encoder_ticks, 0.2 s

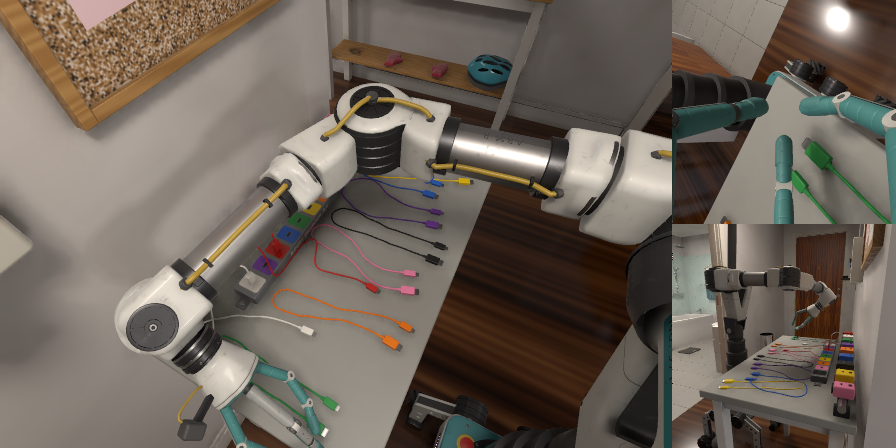R joints 96 2 -98 81 139 -89 80, 370 162 70, -73 6 -68, 68 -6 -73, 30, tips 0 -22 200, 19 11 199, -19 11 199. Torso joints 277. Base. Camera 277 201 681, 32 -53 -79, -88 -47 -4
3144,2065,935,2964,3624,1031,2960,30,0,-22,200,19,11,199,-19,11,199,277,0,0,2048

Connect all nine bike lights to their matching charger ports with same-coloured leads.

3142,2070,933,2966,3621,1031,2956,27,0,-20,200,17,10,199,-17,10,199,277,0,0,2048
